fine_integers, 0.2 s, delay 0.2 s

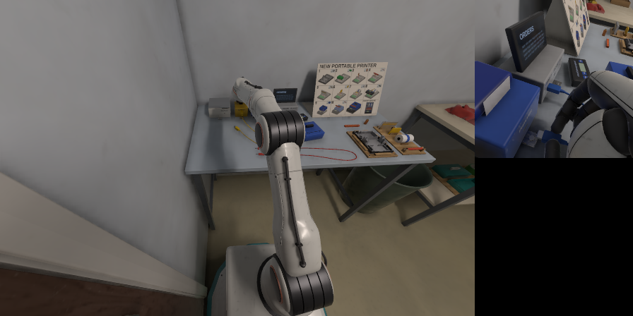R 851 -39 24, 41 0 -91, 2 -100 1, 2, tips 24 50 154, 25 83 157, 10 64 90, -14 60 80, -31 59 73. Base. Camera 22 152 562, 68 -4 -73, -5 -100 0
85094,-3874,2409,30727,378,6519,171,2385,5036,15436,2548,8270,15657,952,6403,8960,-1402,6026,8008,-3097,5909,7280,0,0,0

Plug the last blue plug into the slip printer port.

86171,-3903,2547,30509,-192,7016,0,2666,7211,14300,2999,6174,14422,951,6405,8950,-1420,6017,7992,-3047,5907,7288,0,6,0
